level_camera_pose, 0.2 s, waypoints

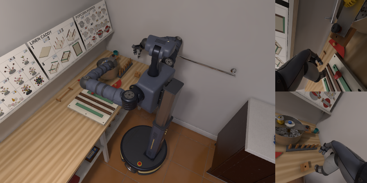R 59 967 1307, 0 100 -1, -43 0 90, 45, tips 15 17 124, 24 77 125, 6 77 125, -10 40 66, -21 39 59. L -315 1089 1079, -31 85 -42, 85 5 -53, 10, tips 16 -29 123, 17 -63 123, 6 -43 73, -10 -40 65, -21 -39 58. Base. Camera 2090, 5 75 66, 100 -7 0
R515742577500600499457500590045t500500500i500500500m500500500r500500500l500500500 L421772520469585458585505447010t500500500i500500500m500500500r500500500l500500500 B500500500

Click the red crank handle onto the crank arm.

L420779512465577446586504449022t500507502i499491501m500500502r500500502l500500502
